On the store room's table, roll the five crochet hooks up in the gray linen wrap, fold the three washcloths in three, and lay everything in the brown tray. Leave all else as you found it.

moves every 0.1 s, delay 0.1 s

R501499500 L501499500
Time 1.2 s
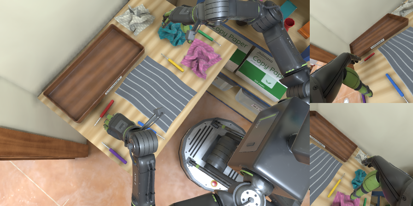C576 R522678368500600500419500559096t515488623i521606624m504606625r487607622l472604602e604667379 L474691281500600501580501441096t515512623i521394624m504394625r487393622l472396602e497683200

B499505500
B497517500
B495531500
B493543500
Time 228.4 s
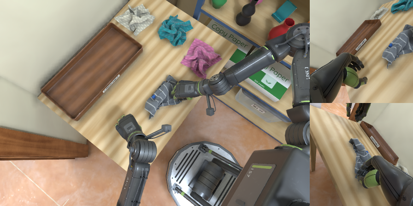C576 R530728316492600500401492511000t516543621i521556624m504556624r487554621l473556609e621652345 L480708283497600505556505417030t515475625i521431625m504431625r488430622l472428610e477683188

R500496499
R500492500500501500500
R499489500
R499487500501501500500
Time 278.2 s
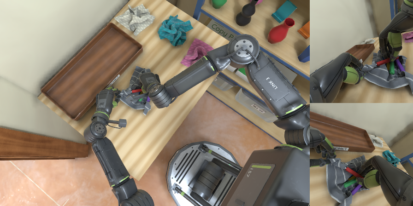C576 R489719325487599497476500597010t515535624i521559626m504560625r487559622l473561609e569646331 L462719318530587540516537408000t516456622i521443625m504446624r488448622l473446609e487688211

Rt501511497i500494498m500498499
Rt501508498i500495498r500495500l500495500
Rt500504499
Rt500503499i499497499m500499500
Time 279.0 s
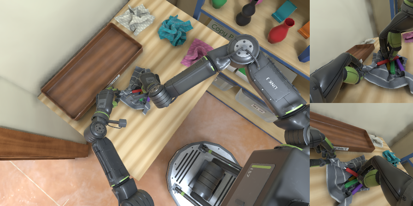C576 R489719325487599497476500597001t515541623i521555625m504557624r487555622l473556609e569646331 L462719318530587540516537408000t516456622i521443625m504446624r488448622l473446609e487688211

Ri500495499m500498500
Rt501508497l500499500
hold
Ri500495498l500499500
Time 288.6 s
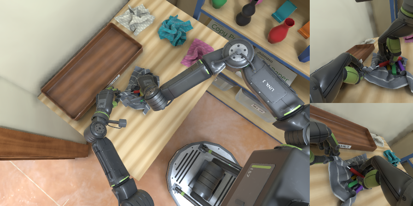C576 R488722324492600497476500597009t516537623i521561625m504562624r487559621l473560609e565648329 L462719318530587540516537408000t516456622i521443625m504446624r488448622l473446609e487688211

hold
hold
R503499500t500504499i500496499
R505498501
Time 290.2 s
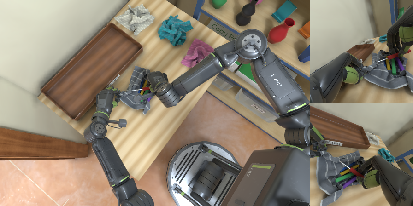C576 R499718326491600497476500597009t516537623i521561625m504561624r487559621l473560609e575644335 L462719318530587540516537408000t516456622i521443625m504446624r488448622l473446609e487688211

R507495501
R505496500
R503497499
hold
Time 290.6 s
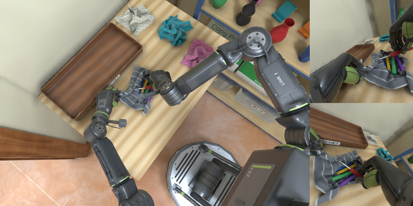C576 R501716327491600497476500597009t516537623i521561625m504561624r487559621l473560609e577643336 L462719318530587540516537408000t516456622i521443625m504446624r488448622l473446609e487688211

hold
Rr501500500
hold
R501499499501499500500
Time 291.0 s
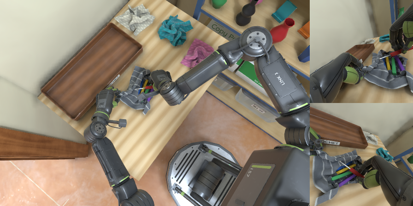C576 R502716327492600497476501597009t516537623i521561625m504561624r488560621l473560609e577643336 L462719318530587540516537408000t516456622i521443625m504446624r488448622l473446609e487688211

R506497498501496500500
R512495497501493499500
R518495496500491498500
R522495495500489498500
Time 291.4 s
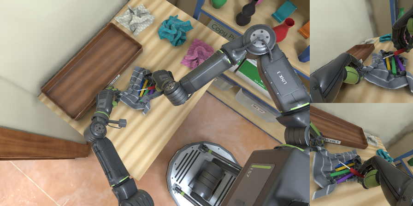C576 R505715326493600498469500595009t516537623i521561625m504561624r488560622l473560609e580642337 L462719318530587540516537408000t516456622i521443625m504446624r488448622l473446609e487688211

R526496494501487498500
R529497493501485498500
R532499492501485498500
R534500491501485498500
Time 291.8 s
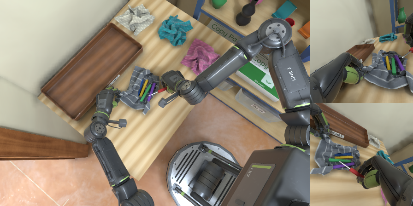C576 R518714323496600498449500586009t516537623i521561625m504561624r488560622l473560609e594640342 L462719318530587540516537408000t516456622i521443625m504446624r488448622l473446609e487688211

R534503491502486498500
R533507491502487498500e530501505
R531511492501489498500
R528513492500490498500
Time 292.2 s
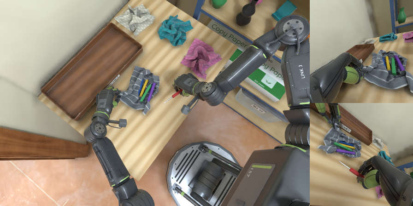C576 R531717321499600500435499576009t516537623i521561625m504561624r488560622l473560609e605641344 L462719318530587540516537408000t516456622i521443625m504446624r488448622l473446609e487688211

R523516493500492499500
R517518495500494500500
R511518496
R506516498500498500500
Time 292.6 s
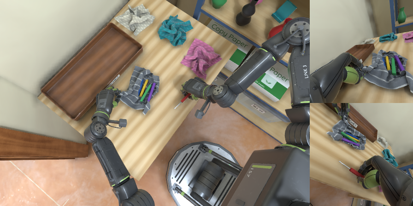C576 R540724318500600500427500568009t516537623i521561625m504561624r488560622l473560609e614645345 L462719318530587540516537408000t516456622i521443625m504446624r488448622l473446609e487688211

R503509498
hold
hold
R500499499
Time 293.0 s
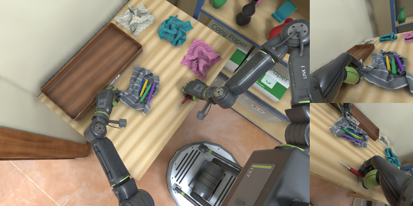C576 R541727318500600500426500567009t516537623i521561625m504561624r488560622l473560609e615648345 L462719318530587540516537408000t516456622i521443625m504446624r488448622l473446609e487688211

hold
hold
Rt500503499i500498500
Rt500501500i500499500
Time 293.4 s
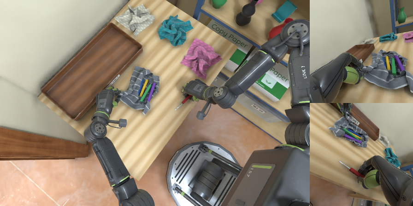C576 R541727318500600499426500567009t516537623i521561625m504561624r488560622l473560609e615648345 L462719318530587540516537408000t516456622i521443625m504446624r488448622l473446609e487688211

Rt500499500i500501500m500501500r500501500l500501500
Rt500497500i500503500m500503500r500503500l500504500
Rt500496500i500504500m500504500r500504500
Rm500502500l500503500
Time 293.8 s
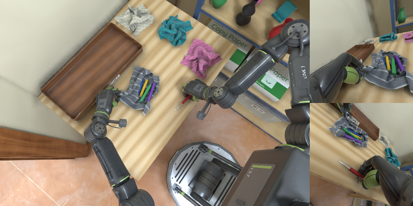C576 R541728318500600499426500567013t516536623i521563625m504563624r488562622l473562609e615648345 L462719318530587540516537408000t516456622i521443625m504446624r488448622l473446609e487688211

Rt500495501i500501500r500504500l500506500
Rt500495501m500501501
Rt500495501i500501500
R500497499
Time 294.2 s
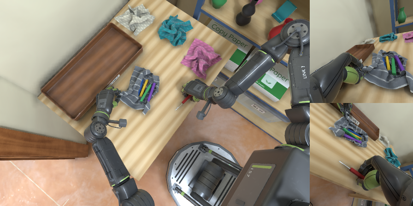C576 R541728318500600499426500567020t516530624i521565625m504565625r488566622l473568609e615648345 L462719318530587540516537408000t516456622i521443625m504446624r488448622l473446609e487688211

R500495499
hold
hold
hold
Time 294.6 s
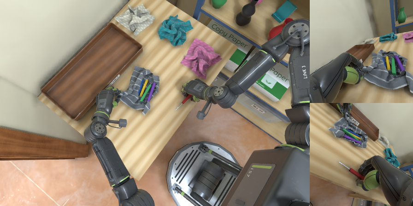C576 R541727318500600500426500567023t515528624i521566625m504566625r488567622l473569609e615647345 L462719318530587540516537408000t516456622i521443625m504446624r488448622l473446609e487688211

R499491499
R496483500501499500500i500499500l500499500
R492477500501497500500
R488476501500496500500
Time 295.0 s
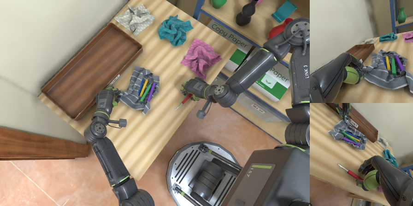C576 R539722319500600500425500566023t515528624i521566625m504566625r488567622l473569609e616646345 L462719318530587540516537408000t516456622i521443625m504446624r488448622l473446609e487688211

R480478503500494500500
R472482505500492500500
R466486505500490500500
R463488506500489500500
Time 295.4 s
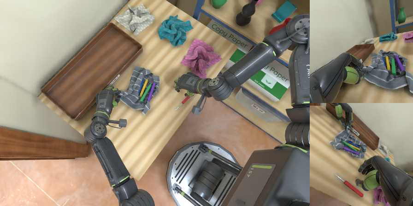C576 R530714321500600500419500559023t515528624i521565625m504566625r488567622l473568609e613641344 L462719318530587540516537408000t516456622i521443625m504446624r488448622l473446609e487688211

R463490506500488500500
R463492505500488500500
R464494504500488500500
R465497503501487501500
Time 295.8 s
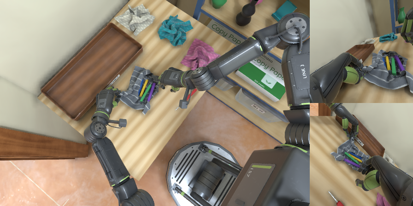C576 R513711323501600500410501543023t515528624i521565625m504566625r488567622l473568609e604638343 L462719318530587540516537408000t516456622i521443625m504446624r488448622l473446609e487688211

R468500501501488501500
R473503500500489501500
R479504500500490501500
R485504499500492501500
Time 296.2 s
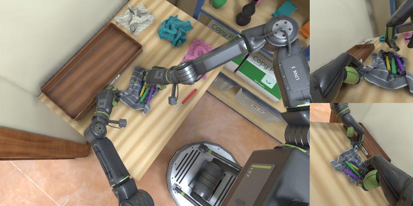C576 R499712324500600500403500525023t515528624i521565625m504566625r488567622l473568609e592638341 L462719318530587540516537408000t516456622i521443625m504446624r488448622l473446609e487689211

R492502499
R498500499500499500500
hold
hold
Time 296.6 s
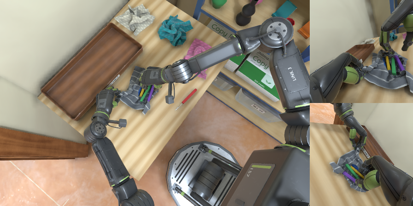C576 R497713324500600500402500521023t515528624i521565625m504566625r488567622l473568609e590639341 L462719318530587540516537408000t516456622i521443625m504446624r488448622l473446609e487689211

hold
hold
hold
hold
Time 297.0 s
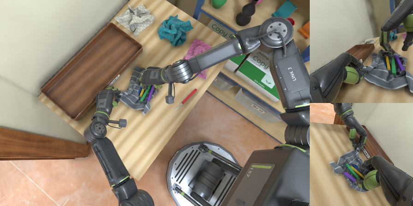C576 R497713324500600500402500521023t515528624i521565625m504566625r488567622l473568609e590639341 L462719318530587540516537408000t516456622i521443625m504446624r488448622l473446609e487689211

hold
hold
hold
hold
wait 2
